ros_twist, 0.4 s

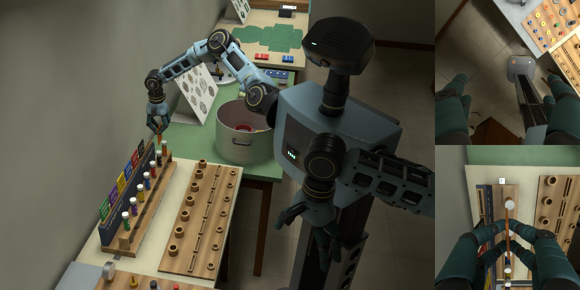R 208 -688 249, 0 1 -100, -69 73 1, 0, tips 19 -7 129, 19 6 131, -19 8 130, -19 -5 131. L 350 216 526, 0 0 -100, 0 -100 0, 112, tips 19 66 131, 19 -66 131, -19 -66 131, -19 66 131. Base. Camera 853 563 1189, -49 -64 -59, -81 59 2

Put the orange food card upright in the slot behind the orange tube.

right_twist: {linear: {x: 0.042, y: -0.125, z: -0.088}, angular: {x: 0.01, y: 0.02, z: -0.02}}
right_gripper: {position: 0.000}
right_thumb: {thumb_x: 0.000, thumb_y: 0.000, thumb_z: 0.000}
right_index: {index_x: 0.000, index_y: 0.000, index_z: 0.000}
right_middle: {middle_x: 0.000, middle_y: 0.000, middle_z: 0.000}
right_ring: {ring_x: 0.000, ring_y: 0.000, ring_z: 0.000}
left_twist: {linear: {x: 0.001, y: -0.001, z: 0.000}, angular: {x: 0.00, y: 0.00, z: 0.00}}
left_gripper: {position: 0.112}
left_thumb: {thumb_x: 0.000, thumb_y: 0.000, thumb_z: 0.000}
left_index: {index_x: 0.000, index_y: 0.000, index_z: 0.000}
left_middle: {middle_x: 0.000, middle_y: 0.000, middle_z: 0.000}
left_ring: {ring_x: 0.000, ring_y: 0.000, ring_z: 0.000}
cmd_vel: {linear: {x: 0.000, y: 0.000}, angular: {z: 0.000}}
